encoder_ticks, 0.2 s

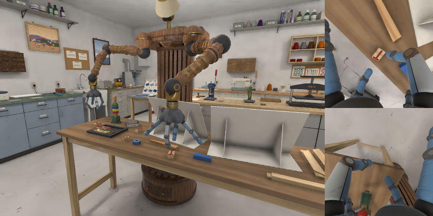R joints 91 100 -134 114 81 -45 -126, 392 -611 907, 0 1 -100, -86 51 0, 58, tips 0 -39 179, 147 0 157, 0 39 179, -146 0 157. L joints 44 88 -124 79 96 -56 40, 740 363 889, 0 0 -100, -99 -11 0, 63, tips 0 41 179, 146 0 157, 0 -42 179, -146 0 158. Torso joints 457. Base. Camera 1493 707 1236, -87 -46 -20, -47 88 0
3083,3185,523,3345,2964,1530,610,58,0,-39,179,147,0,157,0,39,179,-146,0,157,2546,3054,638,2947,3136,1409,2504,63,0,41,179,146,0,157,0,-42,179,-146,0,158,457,0,0,2048

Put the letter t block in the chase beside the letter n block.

3083,3185,523,3344,2964,1530,610,58,0,-39,179,147,0,157,0,39,179,-147,0,157,2540,3036,633,2928,3129,1414,2556,61,0,40,179,146,0,157,0,-40,179,-146,0,157,457,0,0,2048
